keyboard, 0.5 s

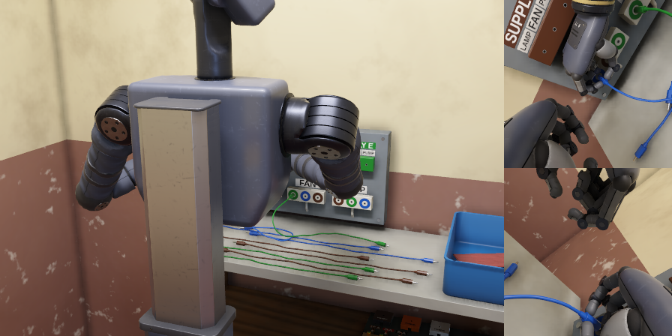R -24 588 1710, -20 91 37, -84 -35 41, 1, tips 18 35 106, 19 57 108, 6 45 63, -10 43 56, -22 41 51. L -135 534 1629, -26 94 23, -58 4 -82, 9, tips 17 -30 106, 18 -64 108, 7 -43 74, -10 -40 66, -21 -39 59. Base. Camera 673, 0 28 96, 100 2 0

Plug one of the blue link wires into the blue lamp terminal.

R> a6 s13 i1 q3 l1 z4 thumb 0 -2 0 index -1 3 0
